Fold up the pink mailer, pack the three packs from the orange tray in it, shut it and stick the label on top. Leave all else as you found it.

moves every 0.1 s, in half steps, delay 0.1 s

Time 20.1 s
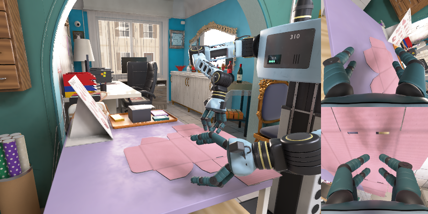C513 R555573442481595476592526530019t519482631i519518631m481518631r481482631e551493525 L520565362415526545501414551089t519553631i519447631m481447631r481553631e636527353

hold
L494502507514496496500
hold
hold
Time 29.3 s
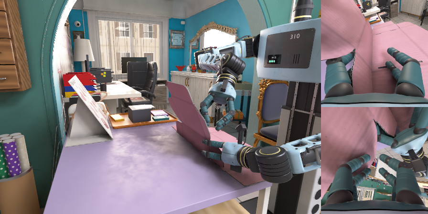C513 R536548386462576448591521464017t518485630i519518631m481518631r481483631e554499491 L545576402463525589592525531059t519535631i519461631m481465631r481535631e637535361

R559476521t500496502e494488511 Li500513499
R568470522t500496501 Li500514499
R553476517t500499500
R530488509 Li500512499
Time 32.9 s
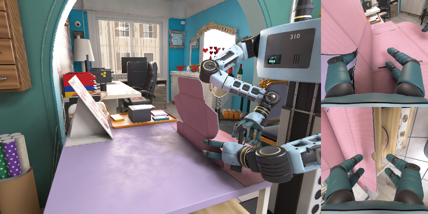C513 R585584437439574471572567520050t518467631i519533631m481533631r481467631e559513490 L545576402463525589591527530055t519535631i519464631m481465631r481535631e637535361

Lr500507500
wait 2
R485498495
R469498489
R457496485500502500500
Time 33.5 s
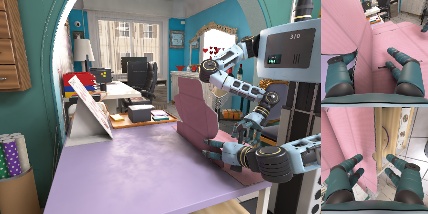C513 R582584435439574471572567520050t518467631i519533631m481533631r481467631e559512491 L545576402463525589591527530055t519535631i519464631m481465631r481535631e637535361

R455492486501502497500
R460478488507500480500 Li500505499
R468460490514498460500
R468442490520496444500 Lr500507500
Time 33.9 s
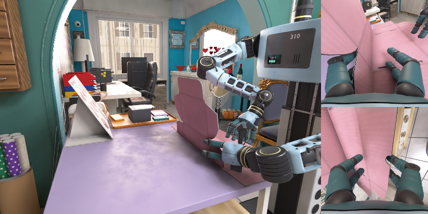C513 R576580433450583475580555524050t518467631i519533631m481537631r481467631e555506495 L545576402463525589591527530055t519535631i519464631m481465631r481535631e637535361

R464434487521494437500
R451436481519494440500m500493500
R440444475515496446500i500499500m500491500
R425456471510498461500m500490500 Li500505500r500508500
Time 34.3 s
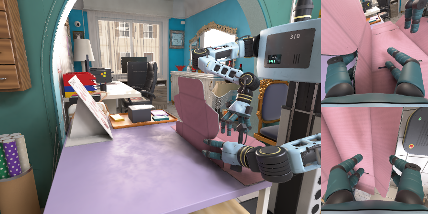C513 R569571431481597485592523531052t518467631i519535632m481537632r481466631e550495505 L545576402463525589591527530055t519535631i519465631m481465631r481535631e637535361

R417470467506498474500i500498499m500491499
R413492469503500486500i500497499m500491499
R417514472501500493500i500496499
R432526478i500495500m500491499 Li500504500r500508500
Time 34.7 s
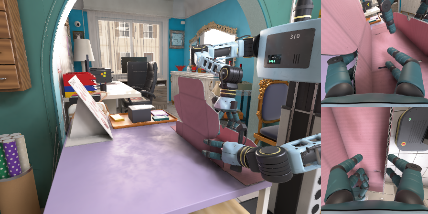C513 R557569426490599488594514532053t518467631i519536631m481535631r481466631e550494505 L545576402463525589591527530055t519535631i519465631m481465631r481535631e637535361

R453526485m500491499
R480512498i500494500
R503496507i500493499 Lr500509500
R523482523m500492499e496484521 Lr500509501
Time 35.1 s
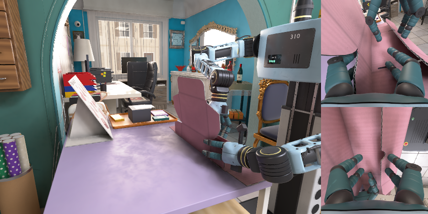C513 R552572424491599488594513533052t518467631i519535631m481533631r481466631e550495504 L545576402463525589591527531055t519535631i519464631m481465631r481535631e637535361

R538472538i500493499e495480535
R545478555496500502500m500495499e495480552 Lr500509501
R542492569493500503500i500499500m500498499 Lr500509500
R530510587489502505500i500502501
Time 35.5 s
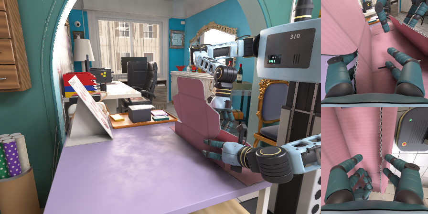C513 R558568432489598485594515532046t518467631i519529630m481528630r481466631e549492512 L545576402463525589591527530055t519535631i519464631m481465631r481535631e637535361

R520522604485502506500i500503501m500501500
R504528624483502505500i500503501 Lr500510500
R489530641484502502500i500502500m500502501
R473530659486500502500m500503501
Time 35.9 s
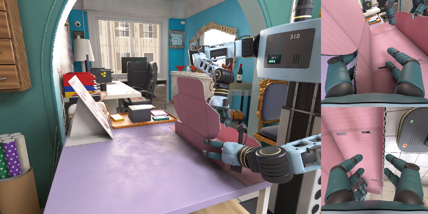C513 R558572451486596476593521529049t518467631i519532631m481529630r481466631e554493535 L545576402463525589591527530055t519535631i519465631m481465631r481535631e637535361

R466530664487500501500m500504501
R468524637492500501500 Li500504500
R478516598
R487508553498502501500
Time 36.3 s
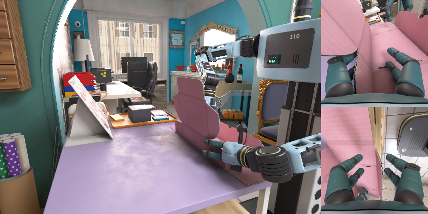C513 R552577475485594470593523528050t518467631i519533631m481532631r481466631e569491559 L545576402463525589591527530055t519535631i519465631m481465631r481536631e637535361

hold
hold
hold
hold
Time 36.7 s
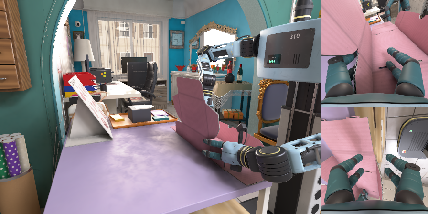C513 R551577478485594470593524527050t518467631i519533631m481533631r481466631e571490561 L545576402463525589591527530055t519535631i519465631m481465631r481536631e637535361

Lr500508500
hold
hold
R501500497
Li500503500r500507500
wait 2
R475490493501496497500
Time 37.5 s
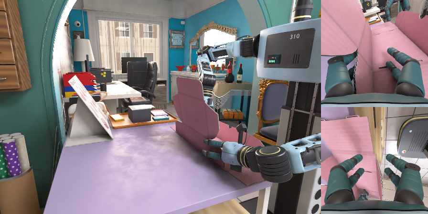C513 R551577477485594470593524527050t518467631i519533631m481533631r481466631e571490561 L545576402463525589591527530055t519535631i519465631m481465631r481536631e637535361

R449482487502494495500
R434474476e465482467
R438474465501496497500 Lr500506500
R451476451
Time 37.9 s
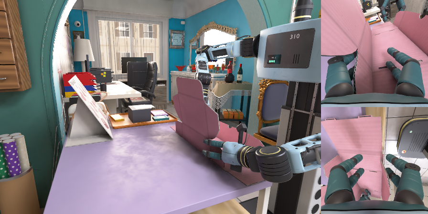C513 R542574474488595470593521530050t518467631i519533631m481535632r481466631e566488557 L545576402463525589591527530055t519535631i519464631m481465631r481536631e637535361

R465478441
R482486432502500495500m500497499
R498492427502498490500
R512502426505496485500m500496499
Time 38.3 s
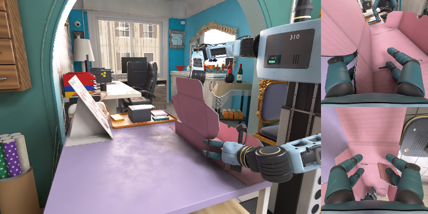C513 R538571465490595471593519531050t518467631i519533631m481535631r481466631e559487547 L545576402463525589591527530055t519535631i519464631m481465631r481536631e637535361

R525510429508496482500
R537518439509494481500m500497500 Lr500505500
R542522450512496482500
R533516471509496490500
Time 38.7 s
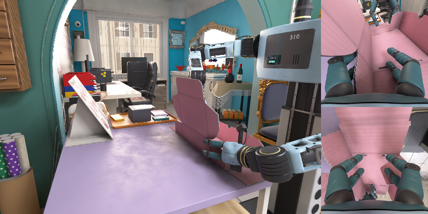C513 R542573453501597476594507534050t518467631i519533631m481531631r481466631e553489534 L545576402463525589591527530055t519535631i519464631m481465631r481536631e637535361

R514504492506500498500m500501500
R481488523499502509500 Li500504499
R455480549497504514500m500502500
R438494569499502507500m500503501e520488548 Lr500504500
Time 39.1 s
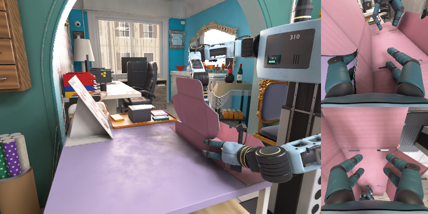C513 R543574453502598478594506535050t518467631i519533631m481531631r481466631e554489535 L545576402463525589591527530055t519535631i519464631m481465631r481536631e637535361

R433512580504498494500e515496537 Le495498504
R439524588506498482500e514504529 Lr500504501
R452524593503500477500e518512534
R467514592500508474500e519508535 Li500504500
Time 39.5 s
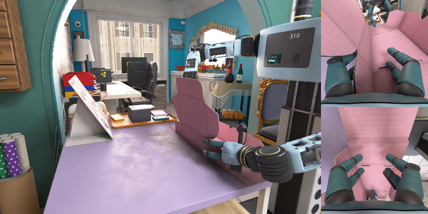C513 R532576466505598480594502535050t518467631i519533631m481533631r481466631e556489542 L545576402463525589591527530055t519535631i519464631m481465631r481536631e637535361

R472508579496516476500
R442504533496522480500
R411500483494524485500
R421502451494520490500 Li500505500
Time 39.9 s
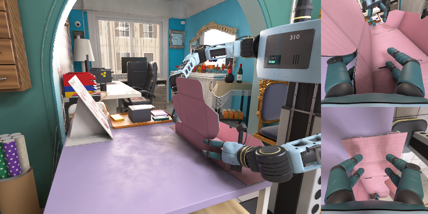C513 R525577477517596477596490526050t518467631i519533631m481533632r481466631e557491542 L546576402463526589592527530056t519535631i519464631m481465631r481535631e637535361

R460502441495512493500
R508504451496504495500 Lr500504500
R536504466497498499500e495498489
R556504488501492502500
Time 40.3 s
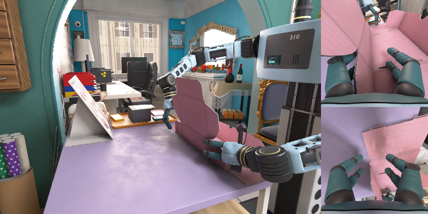C513 R518578468520594473597485520050t518467631i519533631m481533632r481466631e554494535 L545576402463525589592527530055t519535631i519464631m481465631r481536631e637535361

R567502505504486505500
R572500507508484508500
R572498501511482511500r500501500 Lr500503500
R567498483512482512500
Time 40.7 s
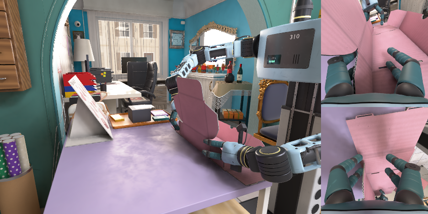C513 R529578468519595477596488527050t518467631i519533631m481533632r481465631e555491540 L545576402463526589592527530055t519535631i519464631m481465631r481536631e637535361

R560498468510482513500r500503500
R547498450508486514500e484488466
R535498438506490515500 Lr500503500
R520498429506496515500
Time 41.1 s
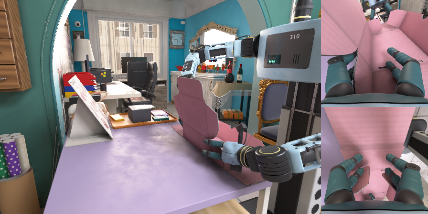C513 R539578462511598484593495536050t518467631i519533631m481533632r481467631e554489535 L545576402463526589592527530055t519535631i519464631m481465631r481536631e637535361

R512500426504500514500r500502500
R512500430504500509500m500500499 Lr500502500
R513500443
R509500470m500500499r500500499 Li500505499
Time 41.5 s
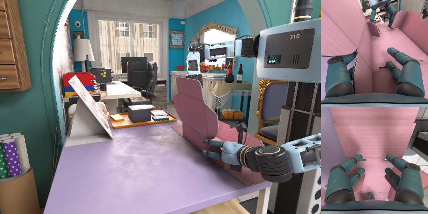C513 R541578450505599487593500536050t518467631i519533631m481533631r481469631e551490525 L545576402463525589592527530055t519535631i519464631m481465631r481536631e637535361

R499500503
R486500540r500499500
R477500566r500498500e513488551
R472494583 Lr500501501
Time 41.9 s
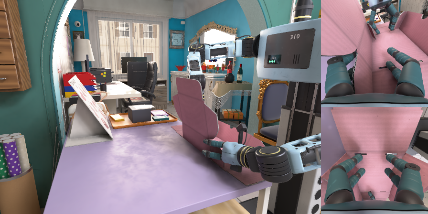C513 R540578454505599487593500536050t518467631i519533631m481532630r481469631e551489528 L545576402463525589592527530056t519535631i519464631m481465631r481536631e637535361

R471486588497502499500m500501501r500498500 Li500506500
R478470578497502497500
R490454558496508495500
R501432523499532492500
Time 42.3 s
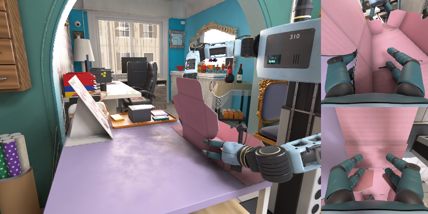C513 R535575466506599485594500535050t518467631i519533631m481534631r481467631e556487541 L545576402463526589592527530055t519535631i519464631m481465631r481536631e637535361

R511418491502560488500 Lr500501500
R517426469505584487500e496470491
R519444462506596484500e490476480
R516468465507592486500e487482475 Li500506499
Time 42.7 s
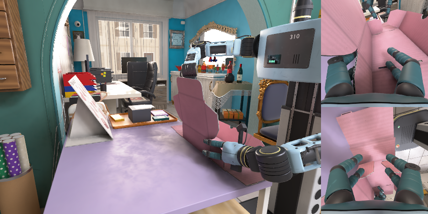C513 R537563465506598483600494501050t518467631i519533631m481534631r481467631e556482542 L545576402463526589592527530055t519535631i519464631m481465631r481536631e637535361

R511484474507584486500e489492479
R509494479506576489500e490496480
R507496480506578489500e491496478 Le499502503
R508496477507594486500e488492472
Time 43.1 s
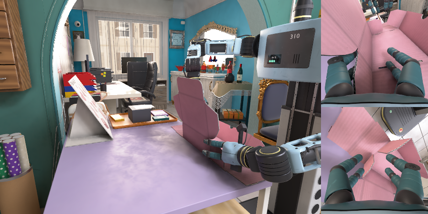C513 R539560461505599485584488447050t518467631i519533631m481534631r481467631e555481539 L545576402463526589592527530055t519535631i519465631m481465631r481536631e637534361

R509496475509608485500
R508496477507596486500
R506498484504572490500
R503498492502540495500 Lr500500501
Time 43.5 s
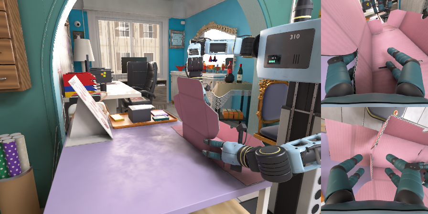C513 R540559457505599487547486413050t518467631i519533631m481534631r481467631e553480535 L545576402463525589592527530055t519535631i519465631m481465631r481536631e637535361

hold
hold
Li500505500
Lr500500499
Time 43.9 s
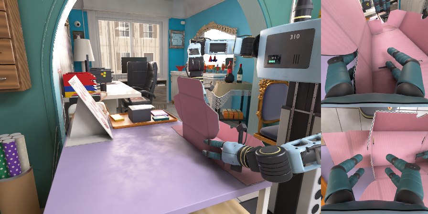C513 R540559456505599487536486408050t518467631i519533631m481534631r481467631e553480534 L546576402463526589592527530055t519535631i519465631m481465631r481536631e637535361

hold
R503508501t500505500i500495500m500495500r500505500
R503522501502500499500
R504538500t500505500i500495500m500495500
R504548498503502501500t500506500i500495500m500494500r500505500 Lr500500501
R504550500503502501500t500506500i500495500m500494500r500505500 Li500504499
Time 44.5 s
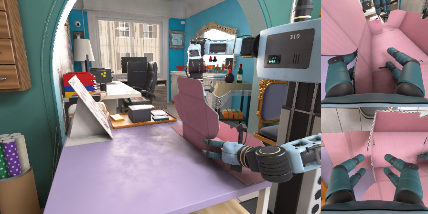C513 R540563456505599488536487407041t518472631i519528631m481529631r481471631e552482533 L545576402463525589592527530055t519535631i519465631m481465631r481536630e637535361

R504548500503500503500t500506500i500495500m500494500 Lr500499501
R503538501503500503500t500506500i500495500m500494500r500505500
R502528499503500503500t500506500i500495500m500494500r500505500
R502516499t500506500i500495500m500494500
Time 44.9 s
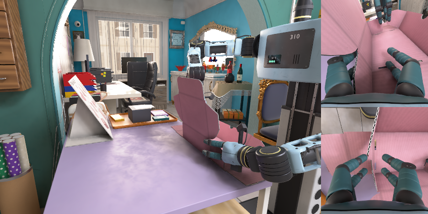C513 R541571456504599490535489407026t518480631i519522631m481522631r481477631e552485530 L546576402463526589592527530055t519535631i519464631m481465631r481536631e637535361

R503510497504500500500t500506500i500495500m500494500r500504500
R502504495t500506500i500495500m500494500r500504500
R504504494505500502500t500506500i500495500m500494500r500504500
R503502492t500506500i500495500m500494500r500504500 Li500505500
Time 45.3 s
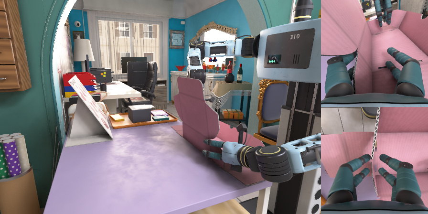C513 R541573456503600492535492407014t518487632i519517631m481515631r481482631e551486528 L546576402463526589592527530055t519535631i519464631m481465631r481536631e637535361

R503502492503500503500t500506499i500495500m500494499r500504500
R503502492503500501500t500506499i500495500m500494499r500504500
R504502494503500501500t500506500i500495500m500494500r500504500e496492484
R504502494503500501500i500495500r500505500e496492486
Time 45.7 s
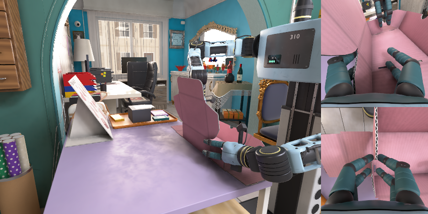C513 R542573455502600494535494407003t518493631i519512631m481509631r481485631e550486526 L546576402463526589592527530055t519535631i519464631m481465631r481536631e637535361

Rt500499500i500497500m500496500e497496488
R502500499i500500499r500505500
Rt500499499i500500499r500502500
Rt500506498i500494498m500496498r500504498
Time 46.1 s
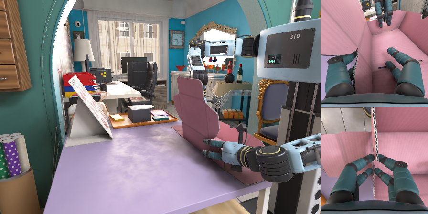C513 R542573454502600495535495407002t518493631i519511631m481506631r481489631e550485525 L546576402463526589592527530055t519535631i519464631m481465631r481536631e637535361

Rt500509497i500489496m500490495r500509496
Rt500511496i500486494m500487493r500512494
R502508495503500501500t500509496m500488494r500511495
R505516491t500508497i500488495m500490495
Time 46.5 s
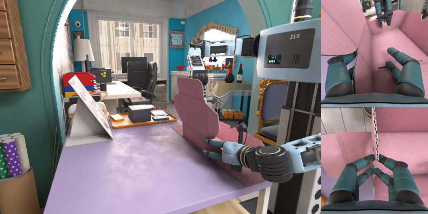C513 R542574454502600495535495407000t518496631i519510631m481504630r481490630e550485525 L546576402463526589592527530055t519535631i519464631m481465631r481536631e637535361

R505526487505500502500t500507497r500509496
R505534487m500491496r500508497
R505540487507500501500
R506540489t501506498 Li500501500r500501500
